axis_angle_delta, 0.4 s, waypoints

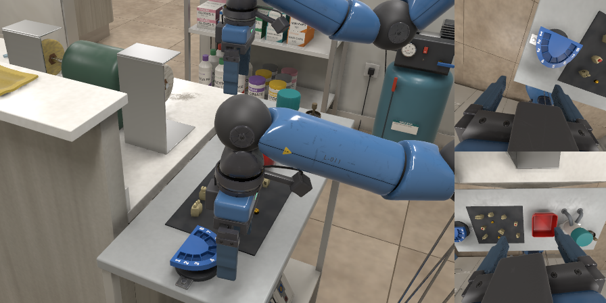R 601 -78 214, 0 0 -100, 0 -100 0, 94. L 506 304 102, 0 0 -100, 0 -100 0, 94. Base. Camera 398 845 632, 19 -82 -54, -97 -25 4

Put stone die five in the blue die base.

right position: 0.3 -0.2 -0.2; rotation: 0.60 0.80 -0.02 0.2
left position: 0.3 -0.2 -0.1; rotation: 0.60 0.80 0.00 0.2
base: 3.4 -2.5 0.0
